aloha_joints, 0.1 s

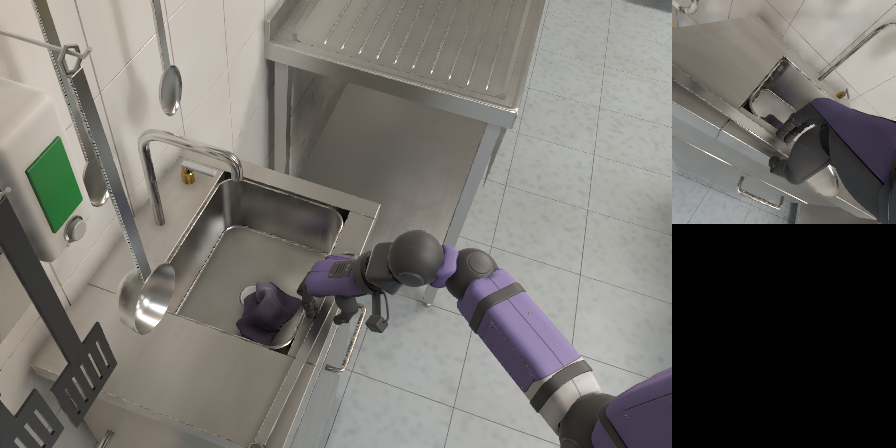R joints 32 3 94 -46 -59 9, 447 -117 929, -1 1 -100, 99 11 -1, 30, tips 15 25 122, 24 70 123, 7 70 123, -9 31 78, -18 32 70. Torso joints 460. Base. Camera 249 362 1819, 24 -57 -78, -88 -48 8
[0.559, 0.051, 1.643, -0.800, -1.025, 0.163, 0.32, 0.015, 0.025, 0.122, 0.024, 0.070, 0.123, 0.007, 0.070, 0.123, -0.009, 0.031, 0.078, -0.018, 0.032, 0.070, 0.460, 0.000, 0.000, 0.000]

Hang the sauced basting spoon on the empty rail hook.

[0.558, 0.050, 1.641, -0.795, -1.023, 0.157, 0.32, 0.015, 0.025, 0.122, 0.024, 0.070, 0.123, 0.007, 0.070, 0.122, -0.009, 0.032, 0.077, -0.018, 0.033, 0.071, 0.460, 0.000, 0.000, 0.000]
